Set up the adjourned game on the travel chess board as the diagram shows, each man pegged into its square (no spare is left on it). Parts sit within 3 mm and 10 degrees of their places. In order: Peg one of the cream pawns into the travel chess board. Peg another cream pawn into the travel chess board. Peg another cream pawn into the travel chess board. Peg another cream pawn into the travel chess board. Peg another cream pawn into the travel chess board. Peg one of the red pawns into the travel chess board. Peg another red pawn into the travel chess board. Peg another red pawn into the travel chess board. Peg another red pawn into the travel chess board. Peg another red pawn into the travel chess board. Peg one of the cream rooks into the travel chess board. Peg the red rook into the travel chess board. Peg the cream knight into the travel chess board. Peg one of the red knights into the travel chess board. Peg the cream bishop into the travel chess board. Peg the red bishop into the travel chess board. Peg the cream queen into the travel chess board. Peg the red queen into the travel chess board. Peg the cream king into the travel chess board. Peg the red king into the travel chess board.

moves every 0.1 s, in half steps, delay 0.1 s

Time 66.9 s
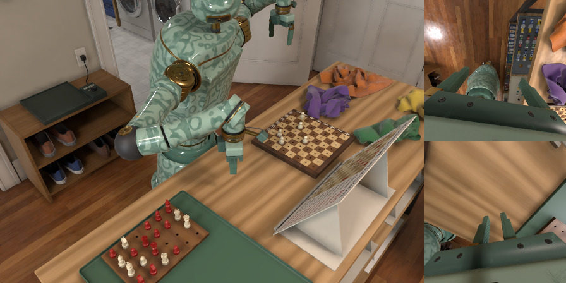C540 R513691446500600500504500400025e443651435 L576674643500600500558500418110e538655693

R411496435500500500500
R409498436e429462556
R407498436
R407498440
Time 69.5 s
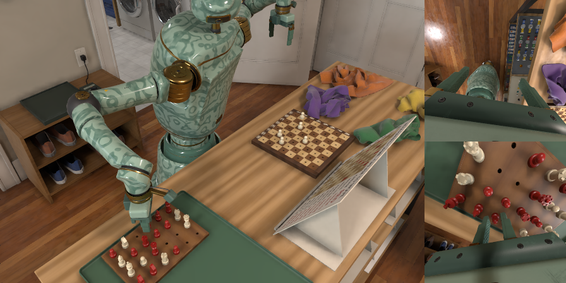C540 R453706406500600500504500400025e408641462 L576674643500600500558500418110e538655693

R498506502e498510502
R498502502
hold
R500500500
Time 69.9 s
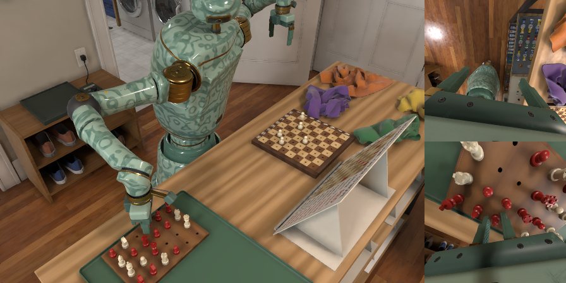C540 R453708406500600500504500400025e408642462 L576674643500600500558500418110e538655693

R500500500500500500476
hold
hold
hold
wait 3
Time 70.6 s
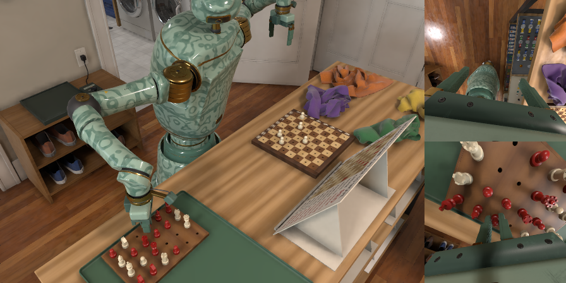C540 R453708406500600500504500400016e408642462 L576674643500600500558500418110e538655693

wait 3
R500486500
R500470500
R498446500
R504430502
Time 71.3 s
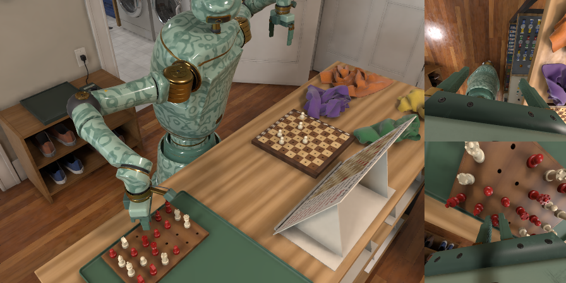C540 R453703406500600500504500400016e408641462 L576674643500600500558500418110e538655693

R524438517
R546458532e507486495
R567470543e512490487
R582476551e517490480
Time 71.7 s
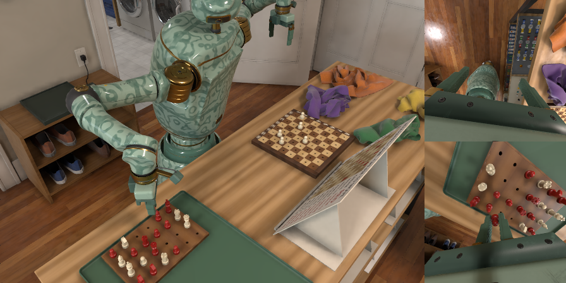C540 R460691411500600499504499400016e408637462 L576674643500600500558500418110e538655693

R588486557
R588494557
R586498557
R588500557
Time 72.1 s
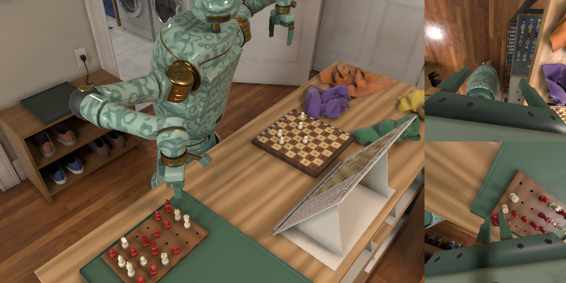C540 R478689423499600499504499400016e413634457 L576674643500600500558500418110e538655693

R588500557e549518450
R588500557e557530445
R588500557e568538442
R586500557e580554441
